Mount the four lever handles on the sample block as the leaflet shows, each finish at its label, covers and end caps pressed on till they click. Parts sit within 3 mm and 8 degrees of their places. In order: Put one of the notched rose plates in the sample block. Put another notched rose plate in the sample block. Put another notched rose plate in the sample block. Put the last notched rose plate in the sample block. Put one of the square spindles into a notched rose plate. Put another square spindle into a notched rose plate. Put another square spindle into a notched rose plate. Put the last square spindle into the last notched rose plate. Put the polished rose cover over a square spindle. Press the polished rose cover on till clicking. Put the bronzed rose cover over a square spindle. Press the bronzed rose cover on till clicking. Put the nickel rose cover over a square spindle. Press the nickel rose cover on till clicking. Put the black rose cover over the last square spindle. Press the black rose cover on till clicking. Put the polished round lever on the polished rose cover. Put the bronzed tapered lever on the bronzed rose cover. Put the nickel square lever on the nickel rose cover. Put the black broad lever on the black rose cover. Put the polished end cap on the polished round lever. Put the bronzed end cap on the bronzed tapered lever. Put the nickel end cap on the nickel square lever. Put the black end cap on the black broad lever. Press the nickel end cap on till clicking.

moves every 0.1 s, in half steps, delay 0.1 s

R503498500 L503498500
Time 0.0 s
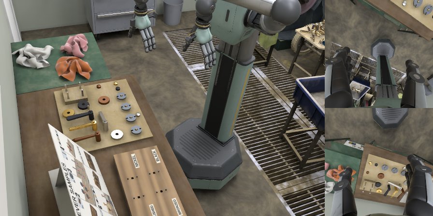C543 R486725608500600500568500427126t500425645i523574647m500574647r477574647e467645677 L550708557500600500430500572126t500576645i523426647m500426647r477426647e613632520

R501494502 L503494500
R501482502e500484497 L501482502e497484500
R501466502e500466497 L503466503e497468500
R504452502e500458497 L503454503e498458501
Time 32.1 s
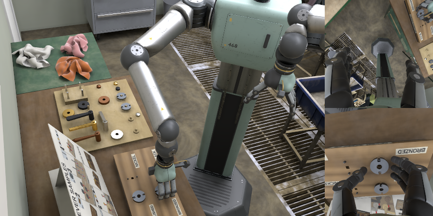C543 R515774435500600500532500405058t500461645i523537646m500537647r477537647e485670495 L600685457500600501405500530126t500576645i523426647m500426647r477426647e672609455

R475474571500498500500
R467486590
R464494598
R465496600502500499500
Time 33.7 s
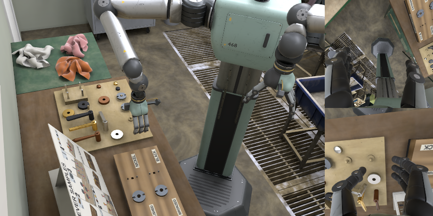C543 R487771514500600499534499406061t500460645i523538646m500538647r477538647e453663569 L599685457500600501405500530126t500576645i523426647m500426647r477426647e672609455

R466506599
R468506600
R468508600501498502500e541482605
R468512598e545486597
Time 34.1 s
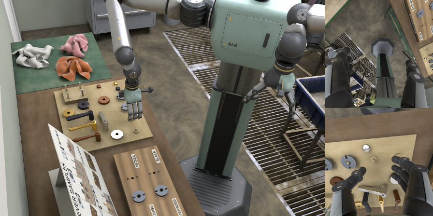C543 R480772535500600499534499406061t500460645i523538646m500538647r477538647e459659594 L599685457500600501405500530126t500576645i523426647m500426647r477426647e672609455

R473512578
R480510562
R489508540
R493508523
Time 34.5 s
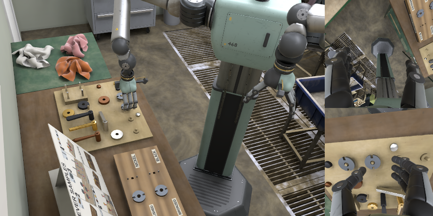C543 R474775553500600499534500406061t500460645i523538646m500538647r477538647e468656611 L599685458500600500405500530126t500576645i523426647m500426647r477426647e672609455

R497506512
R499504506
R501500504
hold
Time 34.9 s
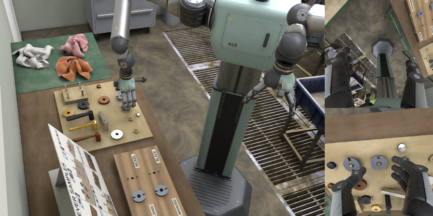C543 R473777556500600499534500406061t500460645i523538646m500538647r477538647e469655612 L599685457500600501405500530126t500576645i523426647m500426647r477426647e672609455

hold
hold
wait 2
R504498499
hold
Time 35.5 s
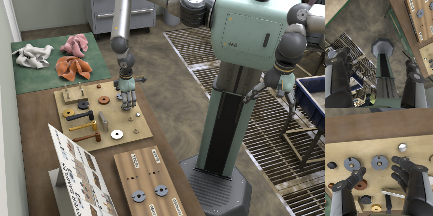C543 R473777556500600500534500406061t500460645i523538646m500538647r477538647e469655612 L599685457500600500405500530126t500576645i523426647m500426647r477426647e672609455

hold
hold
R501514502
R500528500
R502530499
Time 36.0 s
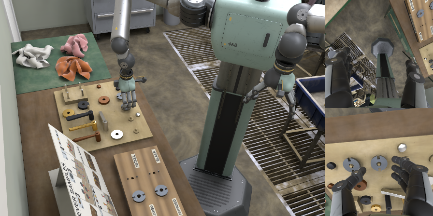C543 R473778556500600500534500406061t500460645i523538646m500538647r477538647e468655611 L599685457500600500405500530126t500576645i523426647m500426647r477426647e672609455

R502524499500500500500
R503516500e490500478
R504510502e489498483
Re496496488
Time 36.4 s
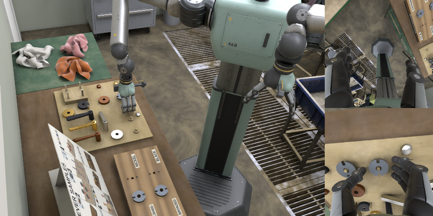C543 R473784556500600500534500406061t500460645i523538646m500538647r477538647e465656606 L599685457500600501405500530126t500576645i523426647m500426647r477426647e672609455

hold
hold
Rt500502500i500498500m500498500r500498500
Rt500505500i500495500m500495500r500495500
R501498502t500509500i500491500m500491500r500491500
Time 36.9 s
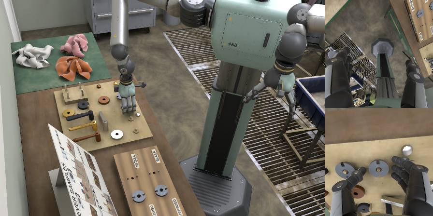C543 R473784556500600500534500406060t500460645i523538646m500538647r477538647e464656605 L599685457500600500405500530126t500576645i523426647m500426647r477426647e672609455

Rt500511500i500489500m500489500r500489500
Rt500512500i500489500m500489500r500489500
Rt500502500i500497500m500499500r500497500
Rt500504499m500497499
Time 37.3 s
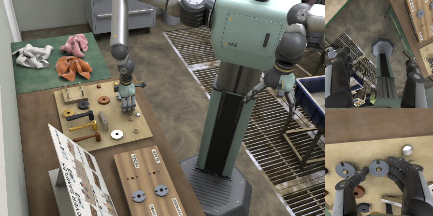C543 R473784556500600500534500406045t500468645i523527647m500531647r477527647e464656605 L599685457500600500405500530126t500576645i523426647m500426647r477426647e672609455

Rt500508498i500500499m500493498r500500499
Rt500512497i500497499m500491498r500497499
hold
Rt500513497i500495499m500488497r500495499
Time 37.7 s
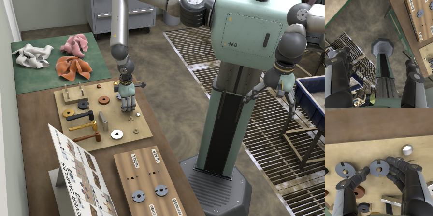C543 R473784556500600500534500406044t500470645i523525646m500532647r477525646e464656605 L599685457500600500405500530126t500576645i523426647m500426647r477426647e672609455

Rm500486497
Rm500485497
R503496500
R503486500
R503476497
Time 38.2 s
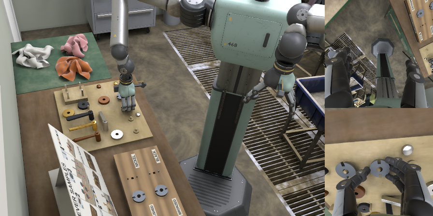C543 R473784556500600500534500406044t500471645i523523645m500532647r477522645e465656605 L599685457500600500405500530126t500576645i523426647m500426647r477426647e672609455

R507470474
R512468444
R513472420
R514478402
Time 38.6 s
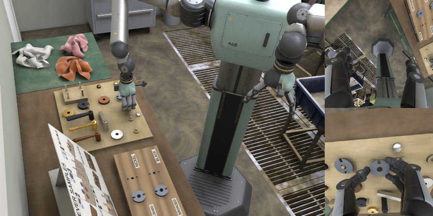C543 R474779550500600500534500406044t500471645i523522645m500532647r477522645e464656604 L599685458500600500405500530126t500576645i523426647m500426647r477426647e672609455

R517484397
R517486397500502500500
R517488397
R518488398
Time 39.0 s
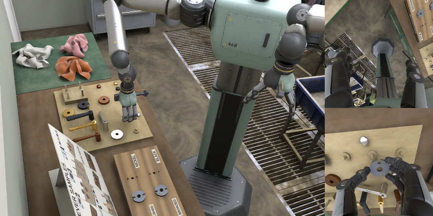C543 R476775528500600500534500406044t500471645i523522645m500532647r477522645e456661585 L599685457501600501405500530126t500576645i523426647m500426647r477426647e672609455

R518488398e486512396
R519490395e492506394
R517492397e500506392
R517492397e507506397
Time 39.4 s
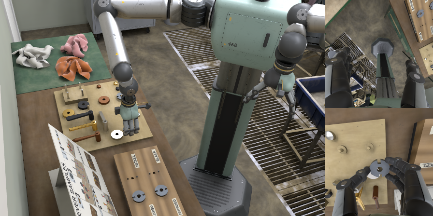C543 R479773505500600500534500406044t500471645i523522645m500532647r477522645e453664563 L599685457500600500405500530126t500576645i523426647m500426647r477426647e672609455

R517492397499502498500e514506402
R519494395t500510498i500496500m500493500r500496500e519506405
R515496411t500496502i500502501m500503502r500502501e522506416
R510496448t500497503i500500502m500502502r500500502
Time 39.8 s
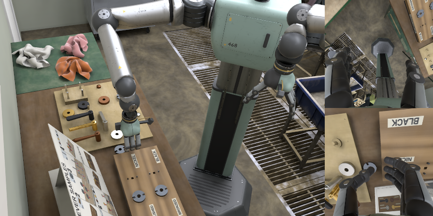C543 R482772482501600500533500406019t500482642i523520645m500518645r477520645e455665541 L599685457500600500405500530126t500576645i523426647m500426647r477426647e672609455

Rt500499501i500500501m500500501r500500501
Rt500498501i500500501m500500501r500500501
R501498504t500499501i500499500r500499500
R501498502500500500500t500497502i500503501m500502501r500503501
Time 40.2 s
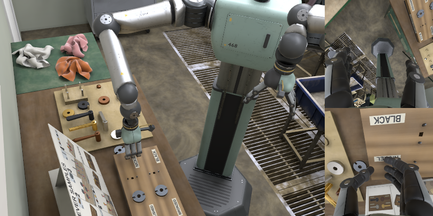C543 R483772475501600500533500406023t500479644i523521647m500520647r477521647e457665535 L599685457500600500405500530126t500576645i523426647m500426647r477426647e672609455

Rt500489504i500520504m500513503r500520504
Rt500471505i500550500m500531504r500549501
Rt500454501i500570486m500545500r500570486
Rt500459498i500560479m500536497r500560479
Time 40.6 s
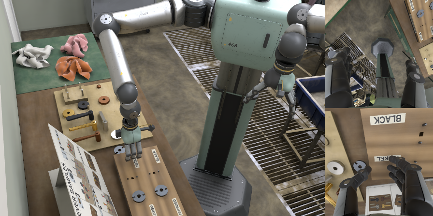C543 R483772475501600500533500406048t500468648i523542651m500534651r477542651e457665535 L599685457500600501405500530126t500576645i523426647m500426647r477426647e672609455

Rt500472495m500525495
Rt500486496i500513491r500515489
Rt500491497i500505496
hold
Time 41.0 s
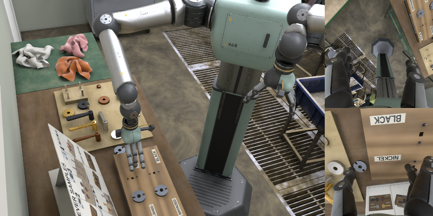C543 R483772475501600500533500406125t500429647i523600631m500572647r477600631e457665535 L599685457500600500405500530126t500576645i523426647m500426647r477426647e672609455

R503496503500496500500t500501499m500497500
R498494507500490500500t500506500m500494500
R493492511500476500500t500509500m500491500
R490494516500458500500t500510499m500490499
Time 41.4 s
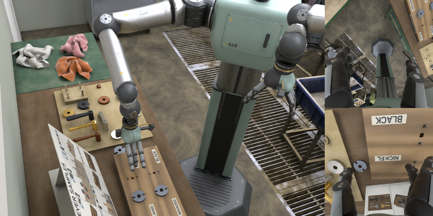C543 R482771476501600500536500407124t500428646i523601630m500570647r477602629e457665535 L599685457500600501405500530126t500576645i523426647m500426647r477426647e672609455

R486498521498442501500t500509499m500490499
R482502525498430501500t500508499m500490499
R480504526501426502500t500506500m500490500
R480506529501422502500t500506500m500489500e495492517
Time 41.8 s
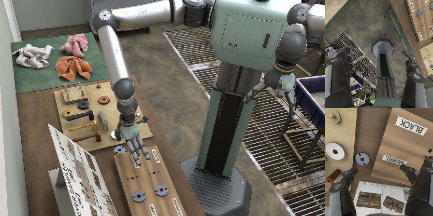C543 R479771480500600500570499429100t500439645i523601630m500557646r477602629e456664540 L599685457500600500405500530126t500576645i523426647m500426647r477426647e672609455

R481508528500420500500t500507500m500489499e495490517
R480510526500422500500t500508500m500488494
R480512526500422503500t500508500m500489490
R480514529500422503500t500508499m500494493
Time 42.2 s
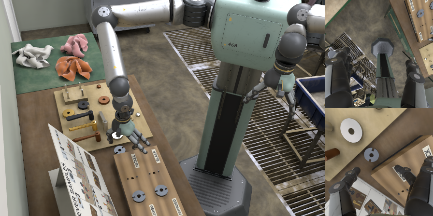C543 R474774485500600500598500481079t500446645i523601630m500543645r477602629e454662545 L599685457500600501405500530126t500576645i523426647m500426647r477426647e672609455

R483522524500436500500t500509496m500496494
R491536515500466500500t500509493
R498540507t500509490
R500532503t500505493m500500499
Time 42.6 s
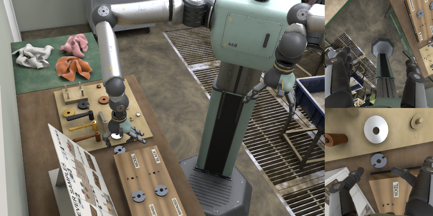C543 R471779490500600500597500525061t500456642i523601630m500535636r477602629e454664548 L599685458500600500405500530126t500576645i523426647m500426647r477426647e672609455

R501520502t500504494
R504510502t500501501i500501499m500497499
R504504502t500497502m500501500
Rt500500499m500501500
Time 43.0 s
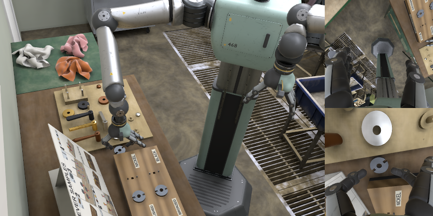C543 R470785490500600500597500525053t500463634i523601630m500534634r477602629e454666546 L599685457500600501405500530126t500576645i523426647m500426647r477426647e672609455

R501498502i500502498
hold
hold
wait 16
R504510502500494500500e503500485
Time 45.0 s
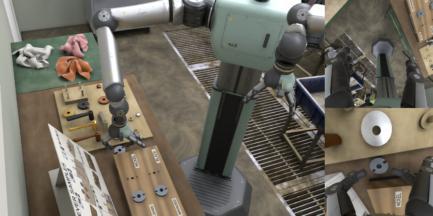C543 R470785490500600500597500525054t500464633i523601631m500535634r477602629e454666546 L599685457500600500405500530126t500576645i523426647m500426647r477426647e672609455

R506520501500492500500
R504520499
R504516502500498500500
R503508503
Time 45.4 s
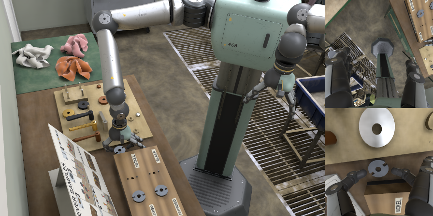C543 R471789490500600500596500528054t500464633i523601631m500535634r477602629e455667544 L599685457500600500405500530126t500576645i523426647m500426647r477426647e672609455

R503504503t500501498i500502498m500498498
R501504502t500504495m500495496
Rt500504496
R503502500t500503500i500502498m500496499r500499500
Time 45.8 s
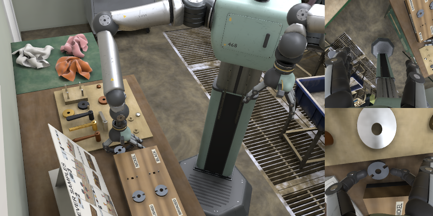C543 R471791490500600500596500529048t500466630i523600631m500531632r477602629e455668543 L599685457500600500405500530126t500576645i523426647m500426647r477426647e672609455

R503504500t500499501m500500499r500500499
Rt500500501m500499500
Rt500501501i500501499m500494498r500501499
Rt500502501i500499501m500493498r500499500
Rt500503499i500499501m500493498r500499501
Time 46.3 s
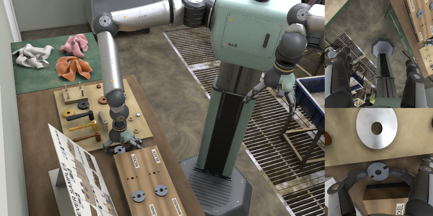C543 R471791490500600500596500529044t500466631i523599633m500528630r477598633e455668543 L599685457500600500405500530126t500576645i523426647m500426647r477426647e672609455

Rt500504498i500499501
Rm500496499
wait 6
R501496502
hold
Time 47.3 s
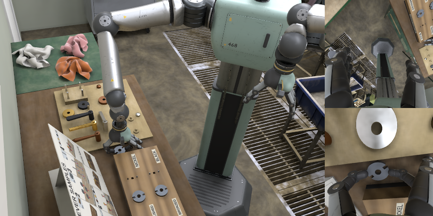C543 R471791490500600500596500529042t500467630i523598633m500527630r477598633e455668543 L599685457500600500405500530126t500576645i523426647m500426647r477426647e672609455

R503494500
R503492500t500504498m500494499
R501490502
R501486502t500505498m500492498
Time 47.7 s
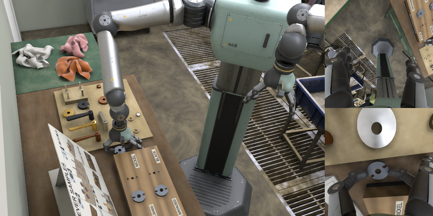C543 R471790490500600500596500529041t500468629i523598633m500527631r477598633e455668543 L599685457500600500405500530126t500576645i523426647m500426647r477426647e672609455

R503484503t500505498m500491497
R503488503t500506498i500499501m500490496r500499501
Rt500507498m500489496
R503496500
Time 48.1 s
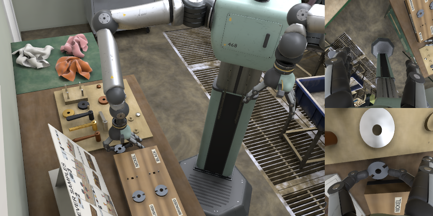C543 R471788490500600500596500529041t500468629i523597634m500527631r477598634e455667544 L599685457500600500405500530126t500576645i523426647m500426647r477426647e672609455

Rt500508497i500498501m500487495r500498501
R503494500
R503486500t500509497i500498501m500485494r500498501
R503474500t500510497i500495504r500494504
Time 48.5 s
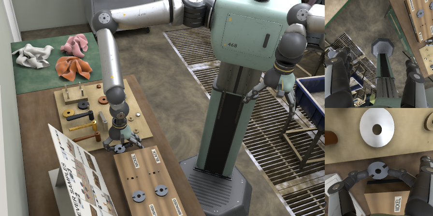C543 R471788490500600500596500529041t500468629i523595635m500527631r477595635e455667544 L599685457500600500405500530126t500576645i523426647m500426647r477426647e672609455

R504452499t500510496i500493504m500484493r500493504
R512436493500502500500t500511496i500495504m500483493r500493504
R535444470498516501500t500512495m500482492r500494503
R561462448498530501500i500497502m500481492r500496503e512490442
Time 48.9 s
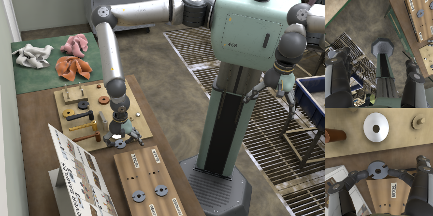C543 R472777489500600499596500527041t500468630i523590639m500527631r477587640e454664547 L599685457500600500405500530126t500576645i523426647m500426647r477426647e672609455

R574476436500534500500t500513495i500501499m500481491r500496502
R571486435499534498500
R572490437499536498500t500514494i500499500m500479490r500497502
R572492440499536498500
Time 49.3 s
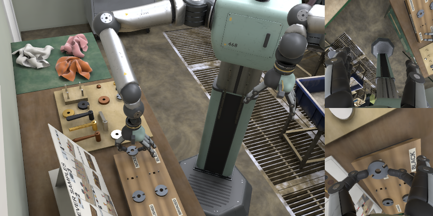C543 R487773475500600498600500501041t500468630i523590639m500527631r477583642e457663534 L600686457500600501405500530126t500576645i523426647m500426647r477426647e672609455

R572496440497536500500t500515494i500495503m500478489r500497502
R569500442497534500500i500494503m500477489r500496502e541512426
R560504450497528497500e536510440
R546506461497522497500i500495502m500477488
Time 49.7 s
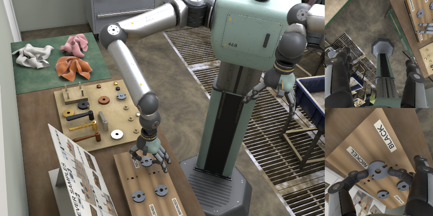C543 R502773461500600498597500475041t500468630i523583643m500526631r477580644e465666518 L599685457500600500405500530126t500576645i523426647m500426647r477426647e672609455

R530508476499514498500i500495502r500498500
R518508488
R509506495
R504504499498500501500
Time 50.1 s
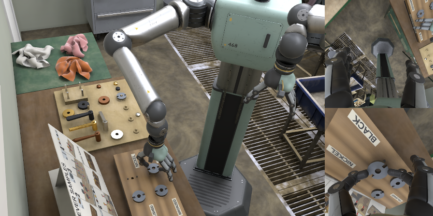C543 R507775456500600497594499467040t500468630i523578645m500526631r477577645e470668511 L600685457500600500405500530126t500576645i523426647m500426647r477426647e672609455

hold
hold
hold
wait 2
R500498503
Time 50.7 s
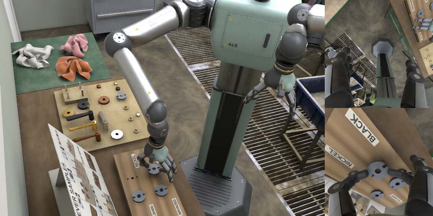C543 R508776456500600497594499467040t500468630i523578645m500526631r477577645e470669510 L600685457500600501405500530126t500576645i523426647m500426647r477426647e672609455

hold
R500498503
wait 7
R504504502500502500500
R506510501
R506510501
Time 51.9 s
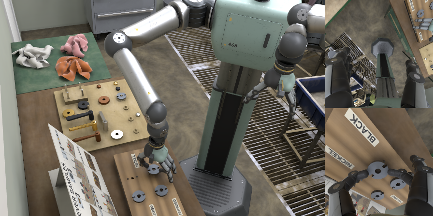C543 R508777456500600497594499466040t500468630i523578645m500526631r477577645e470669510 L600685457500600500405500530126t500576645i523426647m500426647r477426647e672609455

R504510502
R503508503
R501506502
R501502502
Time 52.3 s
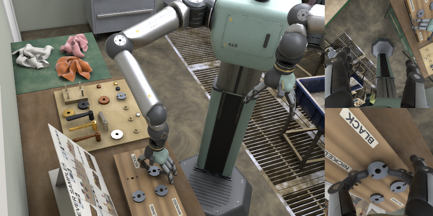C543 R508779456500600497594499466040t500468630i523578645m500526631r477577645e471671510 L600685457500600501405500530126t500576645i523426647m500426647r477426647e672609455

hold
R501500502
hold
Rt500511496m500482492
Rt500504499m500493498
Rt500500501m500501500
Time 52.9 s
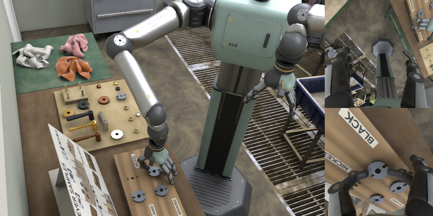C543 R508779456500600496594499466040t500468630i523578645m500526631r477578644e471671510 L600685457500600500405500530126t500576645i523426647m500426647r477426647e672609455

hold
Rt500499501m500502500
Rt500499502m500502500
Rt500499501i500503499m500503500r500503499
Rm500502500r500504498
Rt500500499r500504498
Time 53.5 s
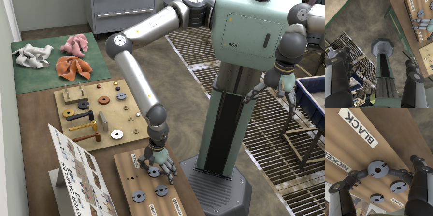C543 R508779456500600496594499466044t500467632i523580644m500529631r477579644e471671510 L600685457500600500405500530126t500576645i523426647m500426647r477426647e672609455

R501498502t500501498
R501496502t500502497
R501494502r500500501
Rt500500499i500507496m500502500r500506497
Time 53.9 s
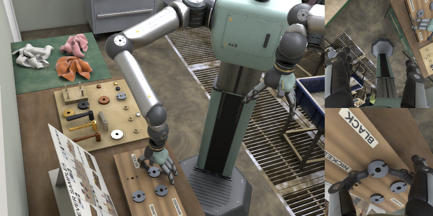C543 R508779456500600497594499466043t500468630i523581644m500529631r477582642e471671510 L600685457500600501405500530126t500576645i523426647m500426647r477426647e672609455

Rt500499499i500514492m500503499r500511494
Rt500498500i500515491r500513491
Ri500512491m500501500r500512492
Ri500507494r500509493
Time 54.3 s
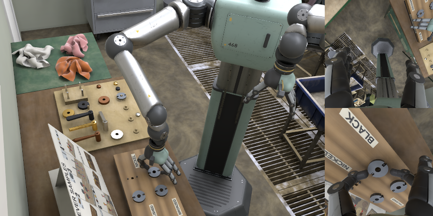C543 R508779456500600497594499466047t500468629i523595636m500532630r477593636e471671510 L600685457500600500405500530126t500576645i523426647m500426647r477426647e672609455

R501496502t500499500r500506495
R503480503i500507493r500504497
R501464502
R501460502r500501499
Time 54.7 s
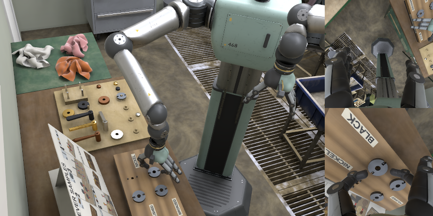C543 R508776456500600497594499466047t500467629i523598634m500532631r477602629e471670510 L600685457500600501405500530126t500576645i523426647m500426647r477426647e672609455

R501466502i500504496
R500476503i500504496
R501486502r500504497
Ri500504496r500504496
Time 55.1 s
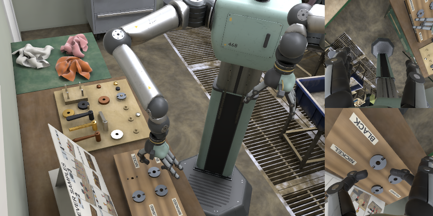C543 R508770456500600497594499466048t500467629i523598633m500532631r477599632e469667511 L600685457500600500405500530126t500576645i523426647m500426647r477426647e672609455

hold
Rr500501499
hold
Ri500502498
Rt500495506i500499501m500505505r500496504
Rt500485513i500492506m500518513r500487510
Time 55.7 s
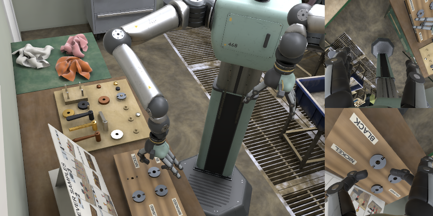C543 R508770456500600497594499466048t500466629i523597634m500532631r477603629e469666511 L600685457500600500405500530126t500576645i523426647m500426647r477426647e672609455

Rt500468516i500484510m500532515r500478515
Rt500468511i500484509m500534509r500477513
Rt500473503i500487507m500522503r500483509
Ri500490504r500491504
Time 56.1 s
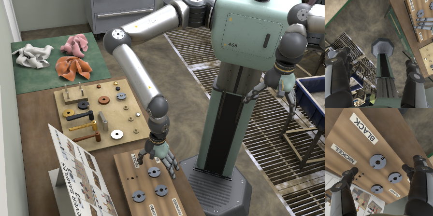C543 R508770456500600497594499466116t500435646i523582644m500568647r477580644e469666511 L600685457500600500405500530126t500576645i523426647m500426647r477426647e672609455

Ri500494502m500503500
hold
R501496504t500501500i500498500m500498500r500497500
R497492512t500505500i500495500m500494500r500494500
R491488528500502500500t500509500i500492500m500491500r500492500
